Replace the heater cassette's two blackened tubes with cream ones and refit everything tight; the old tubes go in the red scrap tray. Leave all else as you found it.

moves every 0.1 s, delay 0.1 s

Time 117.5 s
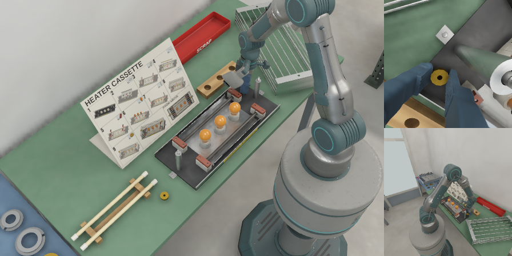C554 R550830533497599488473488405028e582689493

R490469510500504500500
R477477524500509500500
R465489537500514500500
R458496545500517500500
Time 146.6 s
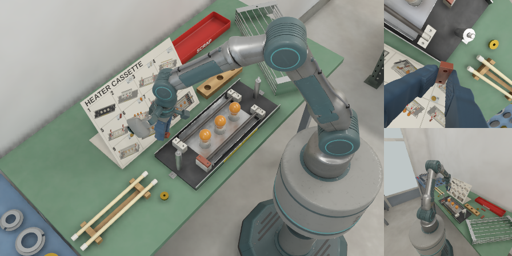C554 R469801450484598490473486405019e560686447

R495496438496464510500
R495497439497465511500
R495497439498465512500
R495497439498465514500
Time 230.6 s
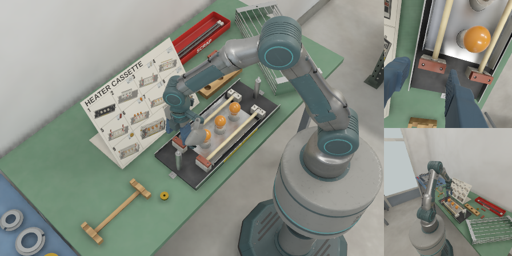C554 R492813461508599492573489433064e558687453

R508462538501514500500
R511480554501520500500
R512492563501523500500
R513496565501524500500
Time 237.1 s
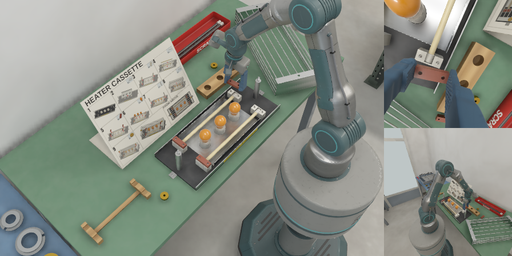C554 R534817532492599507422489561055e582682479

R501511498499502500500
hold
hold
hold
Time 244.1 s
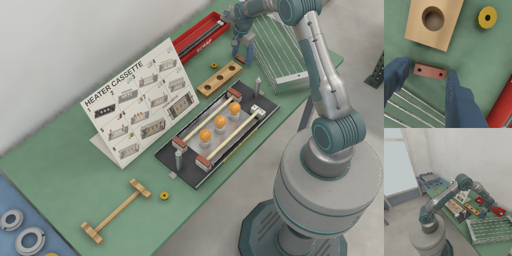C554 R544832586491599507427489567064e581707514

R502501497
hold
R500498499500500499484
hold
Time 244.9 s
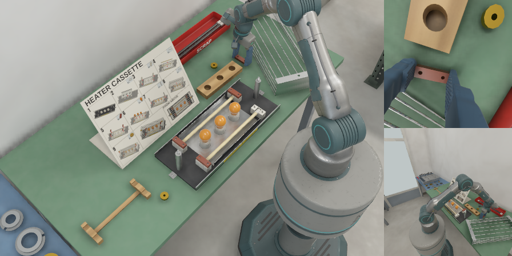C554 R545834585492599507427489567055e580708514

R500490499
R500480499501500500490
R500465499
R500455498
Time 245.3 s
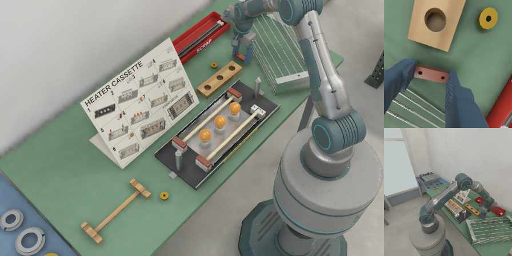C554 R545829585492599508427489567055e581706513

R500443498
R501440494
R503446479
R506459461
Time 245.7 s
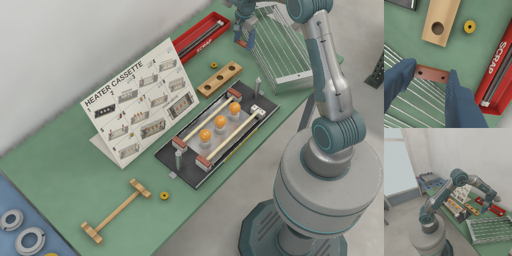C554 R545807584492599508427488567055e585697505

R508474446
R510486439499500500500
R510492436
R510493436
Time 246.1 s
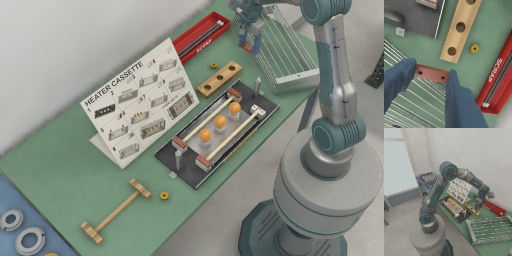C554 R548798563492599509427488567055e590684488

R510492435
R510492435
R510492435499499500500
R510494436
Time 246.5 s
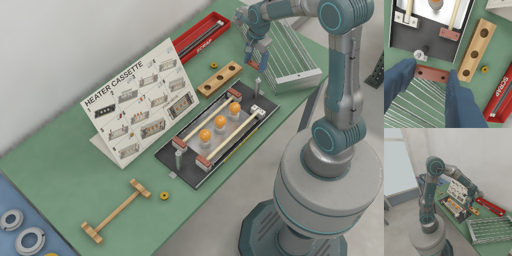C554 R552795537492599509427488567055e597675469

R510498436
R509505440
R507526458
R503547478
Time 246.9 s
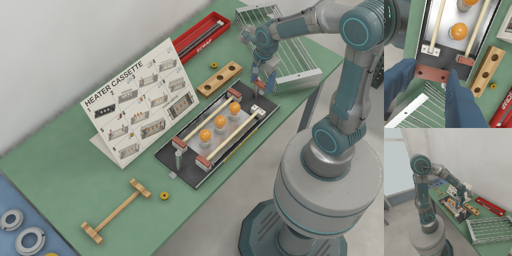C554 R556796513492599509426488566055e607671451

R501556493
R500549498
R501535499
R502523498
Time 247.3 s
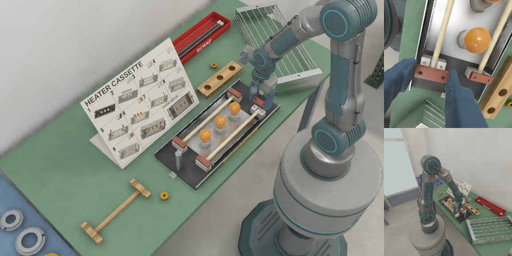C554 R556818510492599507426489567055e595674464

R501510499
R501503499
hold
hold
hold
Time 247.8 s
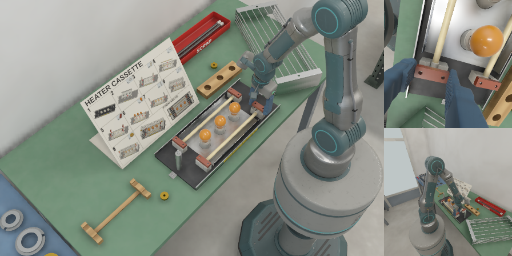C554 R557821509492599508426489567055e593675467

hold
R501499500
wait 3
R500500499
R500502499
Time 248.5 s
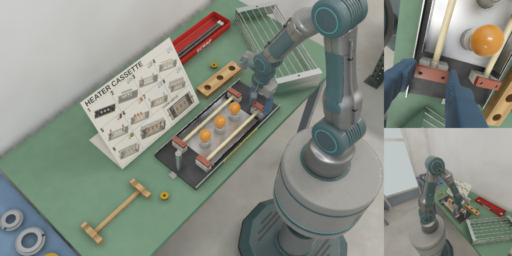C554 R557821510492599508426489567055e593675467

R500504499
R501505499
R501505499
R501504499
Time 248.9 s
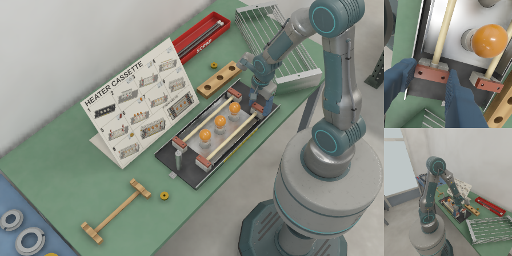C554 R557823510492599508426489567055e592676468

R500504499
R501504499
R501505499
R501506499
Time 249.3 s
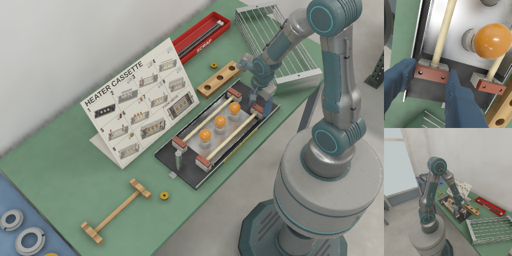C554 R556824510492599508426489567055e591676470

R501508499
R501498499
hold
hold
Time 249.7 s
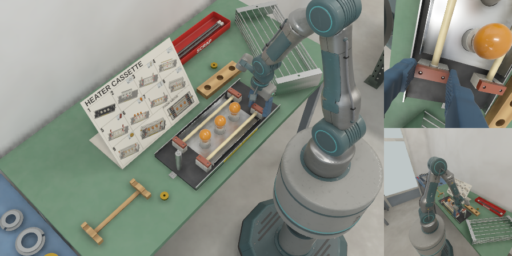C554 R556824510492599507426489567055e591677470

hold
hold
hold
R501499499500500501510
R501499499500500501509
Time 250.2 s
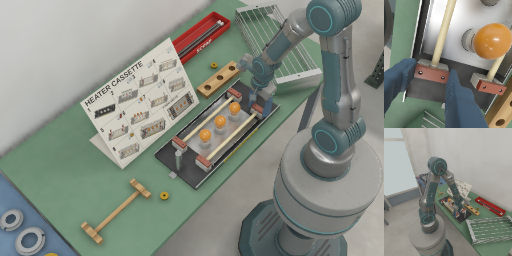C554 R556824510492599507426489567055e591677470

hold
hold
hold
hold
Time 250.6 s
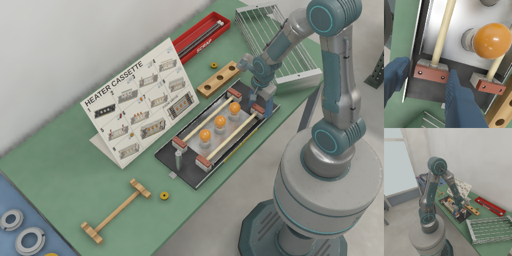C554 R556824510491599507426489567064e591677470

R501498499
R500495500
R500490501
R499482501
R500472500
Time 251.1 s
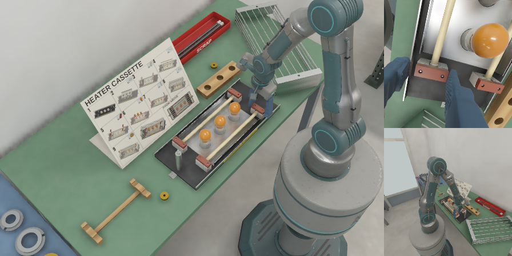C554 R556823510492599507426489567064e592676469

R500458499
R501447503501499500500
R503442509500496499500
R507453524500491498495
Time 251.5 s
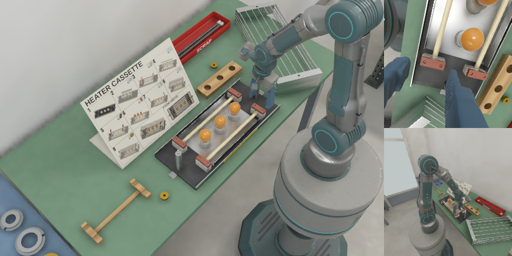C554 R556808510491599508426488566064e602672457

R513478543500485497500
R517500558500480496491
R519511564500477496500
R520512564500477496496
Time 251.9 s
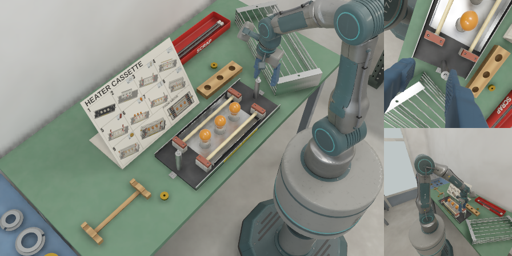C554 R561797529494600506412492548055e602673464

R520512563500477497500
R520512563500477497496
R519513564501477497500
R519513564501477497495
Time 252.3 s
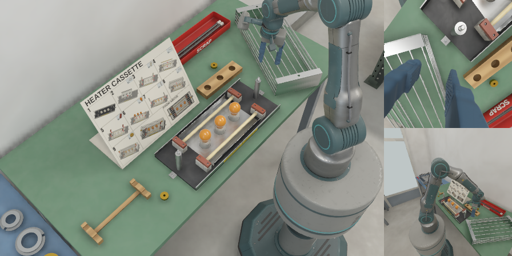C554 R568801551495600503402495521047e599678480

R519512563500477497500
R519512560500478497497
R517511554500480498500
R513509544500483498500
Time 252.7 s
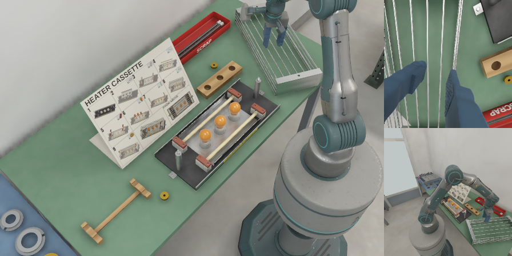C554 R575806577498600500401498489039e598689500

R510506531501488499500
R506504518501493499500
R503501507
hold
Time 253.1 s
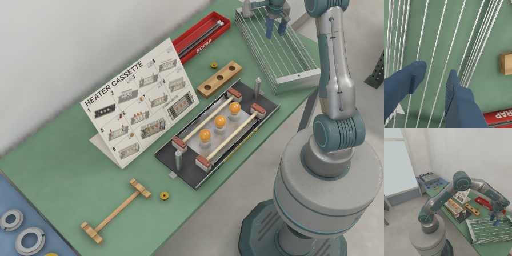C554 R579809591500600500404500471039e598697510

hold
hold
hold
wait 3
R500504499
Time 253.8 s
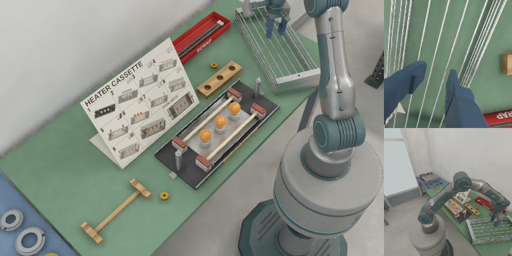C554 R579810592500600500404500471039e598698511

R500511499
R500519498
R500521498
R501518499
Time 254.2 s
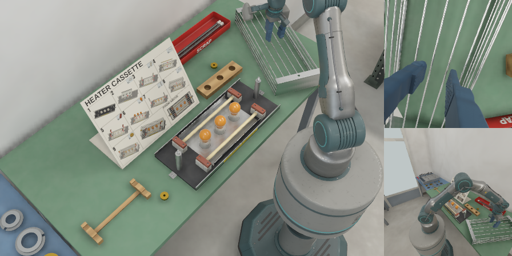C554 R579816592500600500404500471039e598699512

R502512500
R502506499
hold
hold
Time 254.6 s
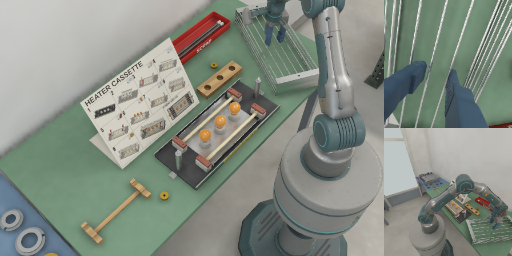C554 R580821592500600500404500471039e597702515

R500498499500500500483
hold
hold
hold
hold
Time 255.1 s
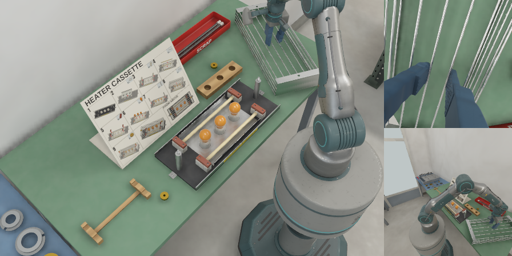C554 R580821592500600500404500471031e597702515

hold
R500490498
R500479498
R501461499
R501447500
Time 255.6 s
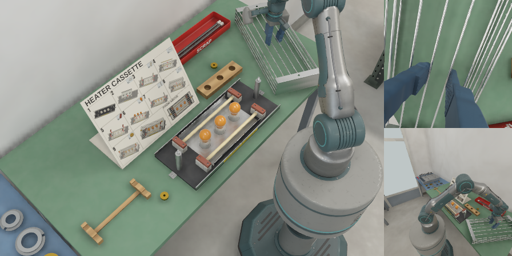C554 R580817592499600499404499471031e598700513

R500436499
R499434497
R495438490502503500500
R488448481501506500500
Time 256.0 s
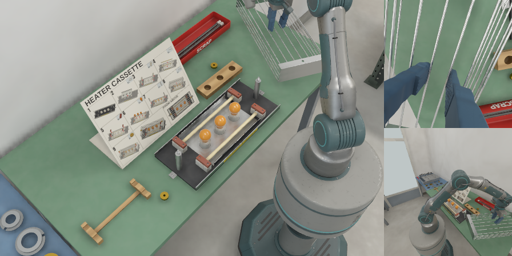C554 R580796591500600499404499471031e599694506

R479466466501510499500
R472484454500511499500
R469496447500513499500
R469497447500513499500
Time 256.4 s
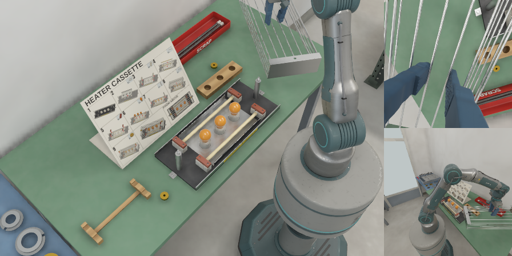C554 R572783580499600500401499485031e598685493

R469497448499513499500
R468497448499513500500
R469497448499513500500
R469497447499513500500
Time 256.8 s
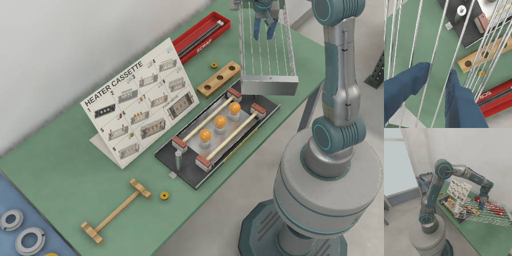C554 R560784559500600501400499506031e596679480

R469497447499513499500
R468497447499513499500
R468497447499513500500
R468497447499513500500
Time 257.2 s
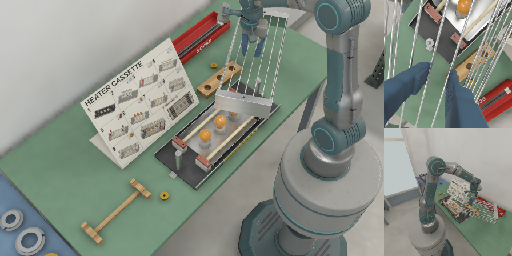C554 R547784538500600501404500528031e596675468

R469497447498513500500
R468497448498513500500
R469498448498513500500
R469497448499513500500
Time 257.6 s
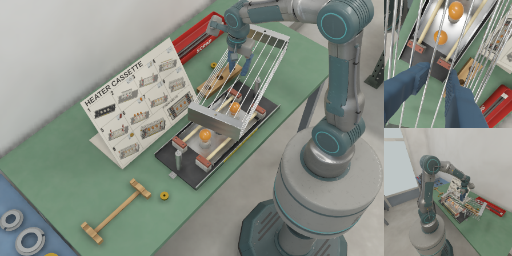C554 R534785517499600501412499548031e595673460

R470497450498512499500
R472497454498511499500
R478498465498508500500
R486497476499505500500
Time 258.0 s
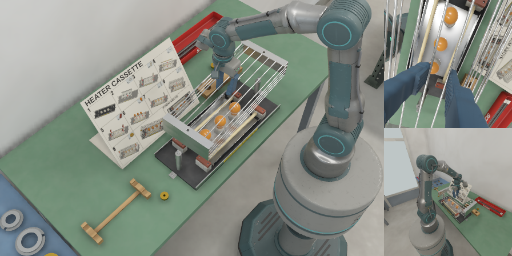C554 R522785497500600501423499564031e593673454

R494496488
R499496496498500500500
hold
R502496501
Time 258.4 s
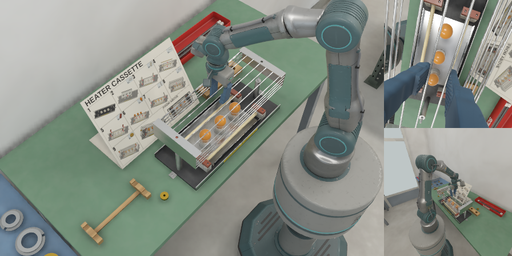C554 R518786490499600501426499568031e592673453

R501495500500500498500
hold
hold
R502504500
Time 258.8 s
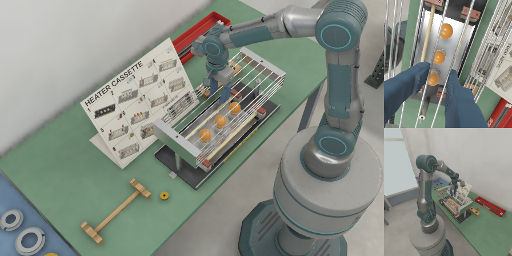C554 R518786491500600501426499568031e592673453

R502512500498500499500
R501521500
R501523500
R502526500
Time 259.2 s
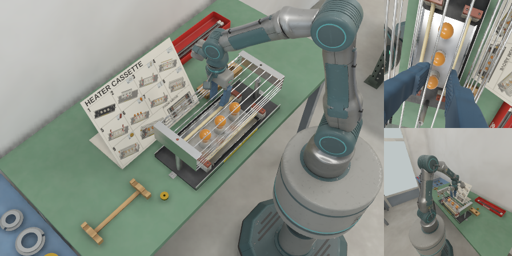C554 R518791491500600499426500567031e589674455

R502525499
R501521499
R502515499
R501506500
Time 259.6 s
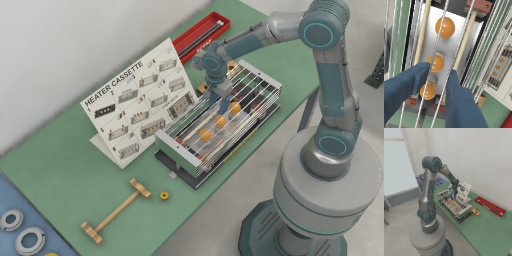C554 R518804491500600500426500568031e582676458

hold
hold
R502495499
hold
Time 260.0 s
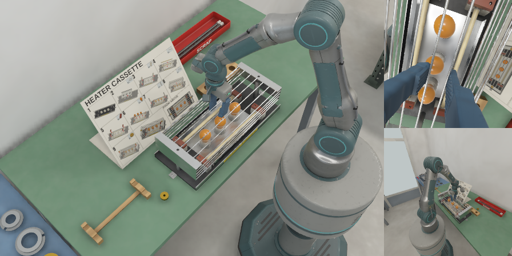C554 R518806491500600500426501568031e580677459

hold
hold
R503496500
hold
hold
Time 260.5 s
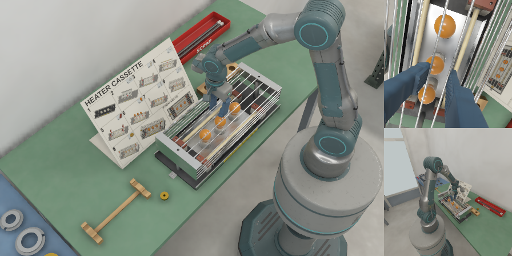C554 R518806491500600500426500568031e580677459

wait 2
R501498500
R502500500
R502501500
R502500499
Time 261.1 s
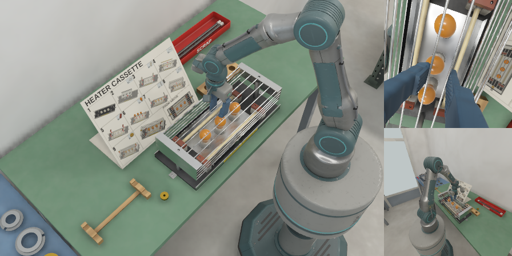C554 R518807491500600500426500568031e580677460

R501500499
R501501499
R502501500
R502501500
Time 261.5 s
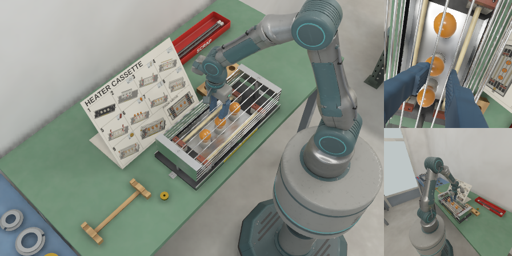C554 R518809491500600500426500568031e579678460

R502501500
R501501499
R501501499
R501501499
